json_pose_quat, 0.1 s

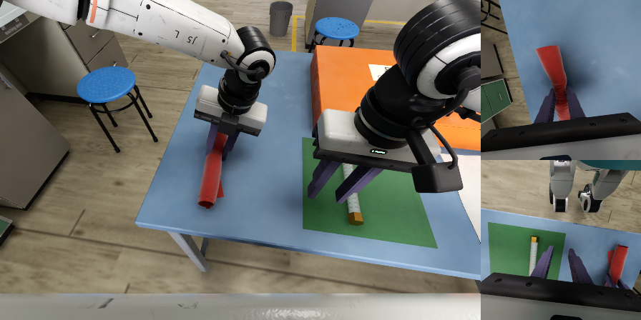R 323 -153 102, 1 6 -100, 14 99 6, 39. L 468 56 26, 3 28 -96, -13 -95 -28, 26. Base. Head 0 55. Camera 142 0 458, 57 0 -82, 0 -100 0
{"right": {"position": [0.323, -0.153, 0.102], "rotation": [0.001, 0.071, 0.997, 0.031], "gripper": 0.039}, "left": {"position": [0.468, 0.056, 0.026], "rotation": [0.141, -0.988, 0.069, -0.007], "gripper": 0.026}, "base": [0.000, 0.000, 0.000], "head": [-0.001, 0.959]}

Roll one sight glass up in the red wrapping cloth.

{"right": {"position": [0.320, -0.152, 0.099], "rotation": [-0.002, 0.072, 0.997, 0.004]}, "left": {"position": [0.468, 0.057, 0.024], "rotation": [0.180, -0.981, 0.068, -0.013], "gripper": 0.019}}
